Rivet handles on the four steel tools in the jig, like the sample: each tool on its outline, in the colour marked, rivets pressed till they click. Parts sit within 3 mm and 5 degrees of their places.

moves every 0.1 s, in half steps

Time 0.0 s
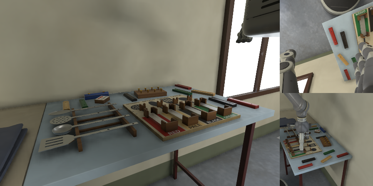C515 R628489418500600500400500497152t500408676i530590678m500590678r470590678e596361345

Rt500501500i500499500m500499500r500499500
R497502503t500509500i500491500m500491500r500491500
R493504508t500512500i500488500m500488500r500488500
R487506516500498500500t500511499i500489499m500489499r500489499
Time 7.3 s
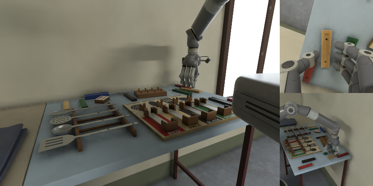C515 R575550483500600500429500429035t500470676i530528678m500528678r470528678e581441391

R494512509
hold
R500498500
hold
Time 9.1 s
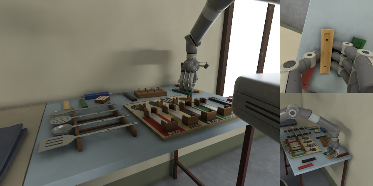C515 R574557484500600500430500429027t500473676i530523678m500523678r470523678e581447394

Rt500501500i500501500m500501500r500500499
Rt500506498i500498499m500498499r500498499
Rt500512496i500496498m500496498r500496498
Rt500515495i500493498m500493498r500493498
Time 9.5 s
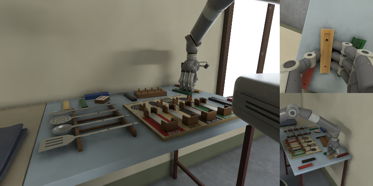C515 R574557484499600500430500429025t500474675i530523678m500523678r470523678e581447394

R498498499
R497478497m500493498
R496456490500502500500i500493498
R486444460500504500500
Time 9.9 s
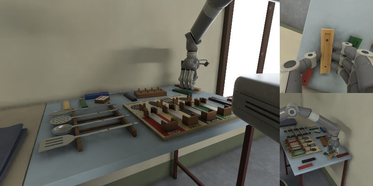C515 R574552483499600500429500429024t500475675i530523678m500523678r470522677e581443392

R472448429500504500500e480414447
R463462410500506500500
R461482403498510499500
R460494400498512499500
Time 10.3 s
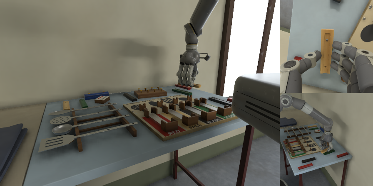C515 R566544464499600501426500433024t500475675i530523678m500523678r470522677e577425379

R460496400498510499500
R459496398498510499500
R458498399497510501500
R460498400497510501500
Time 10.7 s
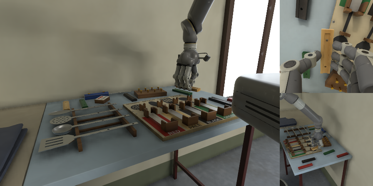C515 R557544442499600501420500439024t500475675i530523678m500523678r470522677e574412366

R460496400498510499500
R458496399498510499500e479464440
R458496399498510499500
R460496400498510499500
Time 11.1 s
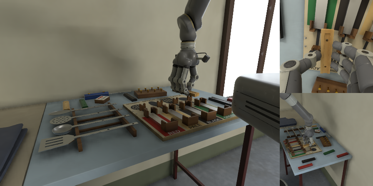C515 R548543419500600501416500446024t500475675i530523678m500523678r470522677e570404352

R461496398497510501500
R460498400497510501500
R460498400500510500500
R460500400500508500500
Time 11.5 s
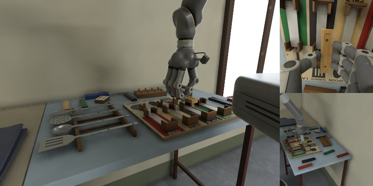C515 R539543396500600501412500453024t500475675i530523678m500523678r470522677e569398339

R462502405498506499500
R472512429497504501500
R483520457497502501500
R493516480
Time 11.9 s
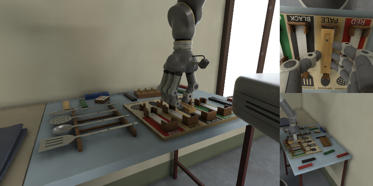C515 R533545380500600501410500456024t500475675i530523678m500523678r470522677e568396333

hold
hold
hold
R497506501
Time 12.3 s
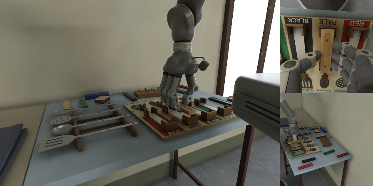C515 R533546380499600500410500456024t500475675i530523678m500523678r470522677e568396334

R496514500
R497520501502498501500
R500522500
R501522498
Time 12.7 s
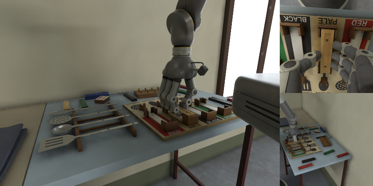C515 R532550380499600501411500455024t500475675i530523678m500522678r470522677e565398336

R500518500
hold
R500502500
hold
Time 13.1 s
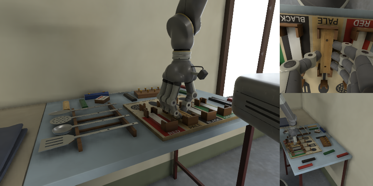C515 R532552380499600501411500455024t500475675i530523678m500522678r470522677e564399338

hold
Rt500509497i500495498m500494498r500495498
R500498500t500503499i500498499m500498499r500498499
Rt500499500i500501500m500501500r500501500
R500494500t500498500i500502500m500502500r500502500
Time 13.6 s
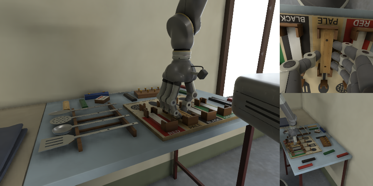C515 R532552380499600501411500455027t500473675i530524678m500523678r470523677e564399338

R502474505t500497500i500503500m500503500r500503500
R506456517i500503500m500503500r500503500
R517462550i500503500m500503500r500503500
R524478585498498499500t500498500m500503500r500503500e501508524
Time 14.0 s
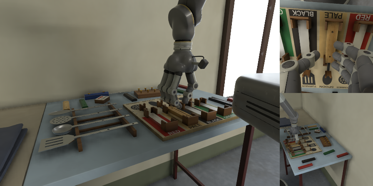C515 R535544387499600501411499455032t500471675i530527678m500527678r470527678e568397336

R528492602498496499500i500502500
R528498602500496500500
R532500603501496498500
R531500605501496498500
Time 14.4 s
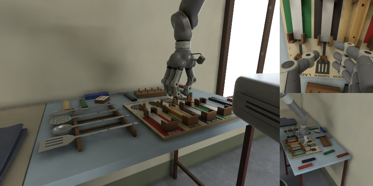C515 R541544411500600500412500452035t500470675i530528678m500528678r470528678e567402347

R528500602502496501500
R529500600502496501500
R530500602502496501500
R530502604502496501500
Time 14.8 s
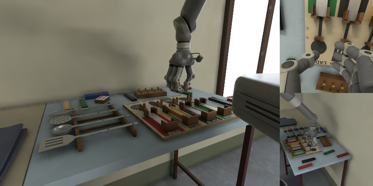C515 R548544434499600500414499449035t500470675i530528678m500528678r470528678e569409360

R530500602501494498500
R531500601e502546555
R528500602502496501500e504550555
R528502602502494501500
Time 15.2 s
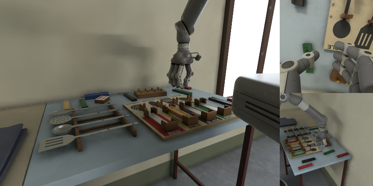C515 R554544457500600499416499446035t500470675i530528678m500528678r470528678e570420374

R531508601
R528518593502498501500
R520530564
R510534534
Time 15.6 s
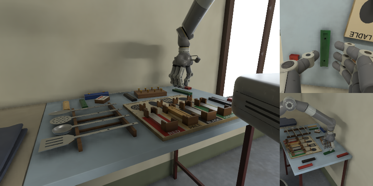C515 R560549474499600499417499445035t500470675i530528678m500528678r470528678e573434386

R501522513
hold
hold
hold
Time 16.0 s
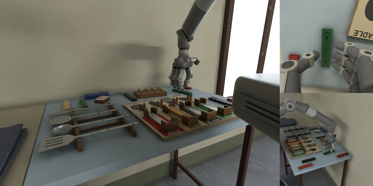C515 R559551475499600500417499444035t500470675i530528678m500528678r470528678e573437388

R500518500
R501534498
R501534498
R500522500
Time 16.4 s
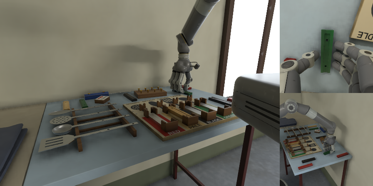C515 R560557474500600500417500444035t500470675i530528678m500528678r470528678e573439389

hold
R500504500
R498504499500498500500t500499501r500500501
Rt500503501i500496501m500496501r500496501
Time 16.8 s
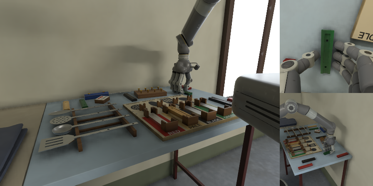C515 R560557474500600500417500444035t500470675i530528678m500528678r470528678e573440389

hold
Rt500505500i500496500m500495500r500495500
Rt500506500i500494500m500494500r500494500
Ri500494500m500494500r500494500
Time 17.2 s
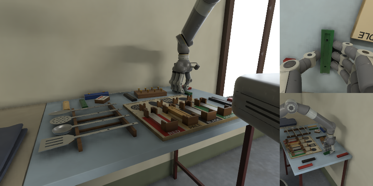C515 R560557475500600500417500444027t500473676i530524678m500523679r470523679e573440389

Rt500501500i500495500m500494500r500494500
Rt500504498i500499499m500498499r500498499
Rt500510496i500497498m500496498r500497498
Rt500516494i500495497m500494497r500495497
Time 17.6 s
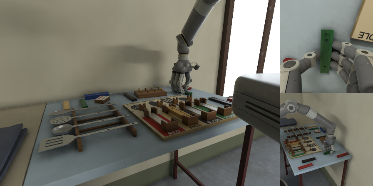C515 R559557475500600500417500444025t500474676i530523678m500522678r470521678e573440389

Rt500516495i500493498r500493498
R501492498m500493498r500493498
R501472496
R503452482500502500500
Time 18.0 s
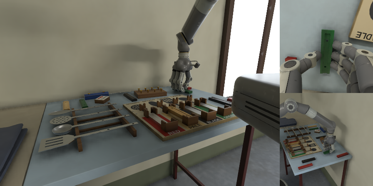C515 R560553474500600500417500444024t500475675i530523678m500522678r470522678e573438388

R506442453
R509450428500504500500e500424446
R511470412500506500500e500426440
R514486405498506499500e504434441
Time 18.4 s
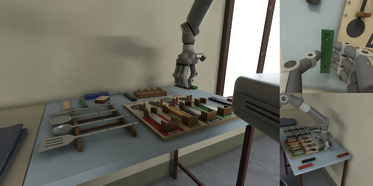C515 R562545457499600501415500447024t500475675i530523678m500522678r470522678e574422377

R515492403498506499500e506442442
R515494403498506499500e508448443
R513496402498504499500e508452443
R512496404498504499500
